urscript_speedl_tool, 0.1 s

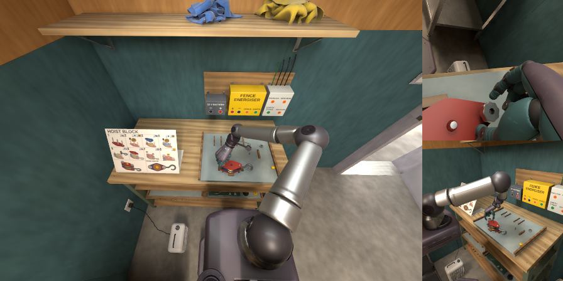R 79 776 442, 0 100 1, -71 1 -71, 25, tips 15 19 125, 15 75 126, 7 44 74, -10 40 66, -22 39 59. Base. Camera 865, 0 78 63, 100 0 0

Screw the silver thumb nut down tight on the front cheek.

speedl(in_tool([-0.010, 0.001, 0.000, 0.01, 0.02, -0.31]), a=5)
rq_move(190)
set_thumb([0.000, 0.000, 0.000])
set_index([0.000, 0.000, 0.000])
set_middle([0.000, 0.000, 0.000])
set_ring([0.000, 0.000, 0.000])
set_little([0.000, 0.000, 0.000])
set_base([0.000, 0.000, 0.00])
